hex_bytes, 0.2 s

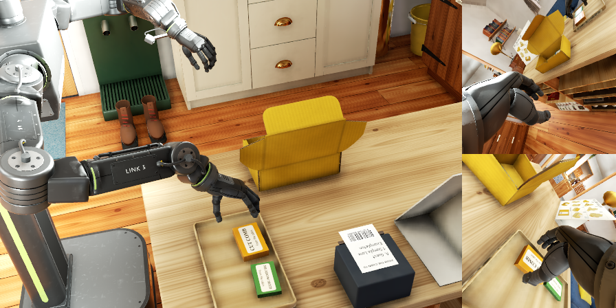R -47 827 836, 8 98 -17, 96 -3 26, 64, tips 13 1 104, 18 78 105, 3 77 105, -11 77 102, -23 78 90. L -136 741 1359, 27 96 0, -75 21 63, 31, tips 12 -17 104, 18 -60 105, 3 -61 105, -11 -61 102, -23 -62 92. Base. Camera 896, -4 62 79, 100 7 0

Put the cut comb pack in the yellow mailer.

75C84285881B7FB7DB3618008008008008008008008008008008008008008008008017FA803800800800A07800800800800800800800800800800800800800800800800800800
